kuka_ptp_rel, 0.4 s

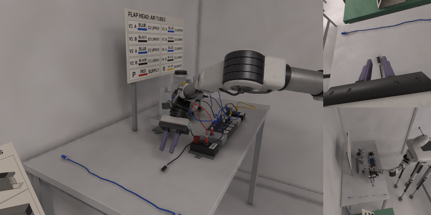R joints -39 102 114 91 104 99 -142, 783 127 925, -2 66 -75, 100 2 -1, 29. Torso joints 689. Base. Camera 426 776 1300, 49 -83 -28, -86 -51 1

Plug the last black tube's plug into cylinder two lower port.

PTP_REL {A1 0.29, A2 -1.32, A3 1.33, A4 -0.80, A5 1.16, A6 -0.86, A7 -0.46}
